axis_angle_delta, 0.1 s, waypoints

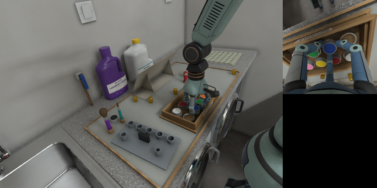R 297 -21 42, -2 0 -100, 76 65 -1, 35, tips 0 -26 147, 22 12 147, -21 12 146. Base. Camera 96 469 475, 61 -58 -55, -75 -65 -15

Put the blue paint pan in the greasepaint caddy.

position: 0.0 0.0 0.0; rotation: 0.67 -0.74 0.09 0.4; gripper: 3.8; thumb: 0.0 -0.3 0.0; index: 0.2 0.1 0.0; middle: -0.3 0.1 0.0
base: -0.1 0.0 0.0
